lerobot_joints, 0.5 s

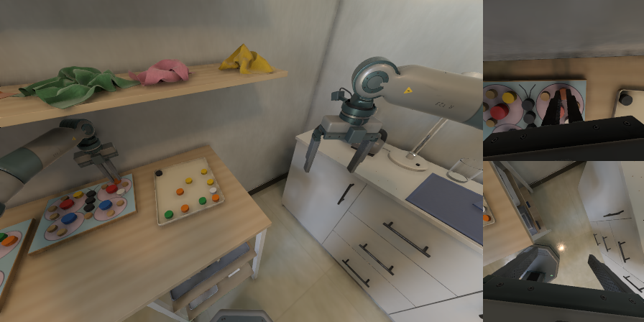R joints 106 53 -88 117 -75 98 -115, 513 -273 241, 0 0 -100, 0 -100 0, 128. L joints 69 59 -63 67 -103 93 -136, 645 592 44, 1 0 -100, 63 -78 0, 14. Torso joints 631. Base. Camera 136 -1 586, 76 1 -65, 1 -100 0
{"right_j1.pos": 105.6, "right_j2.pos": 52.7, "right_j3.pos": -88.4, "right_j4.pos": 116.9, "right_j5.pos": -75.2, "right_j6.pos": 98.1, "right_j7.pos": -114.6, "right_grip.pos": 100, "left_j1.pos": 68.7, "left_j2.pos": 59.0, "left_j3.pos": -63.4, "left_j4.pos": 67.2, "left_j5.pos": -103.2, "left_j6.pos": 92.8, "left_j7.pos": -136.1, "left_grip.pos": 11, "t1.pos": 631.4, "forward.pos": 0.0, "left.pos": 0.0, "turn_left.pos": 0.0}

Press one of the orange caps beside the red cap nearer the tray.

{"right_j1.pos": 105.7, "right_j2.pos": 52.6, "right_j3.pos": -88.3, "right_j4.pos": 116.7, "right_j5.pos": -75.0, "right_j6.pos": 98.2, "right_j7.pos": -114.6, "right_grip.pos": 100, "left_j1.pos": 69.5, "left_j2.pos": 59.6, "left_j3.pos": -63.3, "left_j4.pos": 69.2, "left_j5.pos": -102.7, "left_j6.pos": 94.6, "left_j7.pos": -134.7, "left_grip.pos": 11, "t1.pos": 630.0, "forward.pos": 0.0, "left.pos": -0.1, "turn_left.pos": 0.0}
